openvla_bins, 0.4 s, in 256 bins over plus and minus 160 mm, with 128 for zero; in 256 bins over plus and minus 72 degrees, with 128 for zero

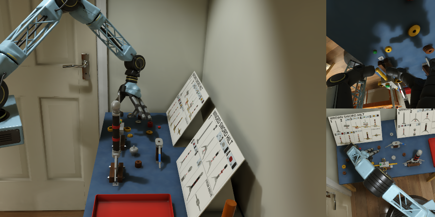R -192 42 1728, -18 98 -2, 88 15 -44, 26, tips 0 -26 158, 30 124 157, 0 23 160, -30 125 157. Camera 791, 4 -93 -37

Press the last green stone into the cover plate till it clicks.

118 158 144 124 149 138 44 128 128 128 128 128 128 128 128 128 128 128 128
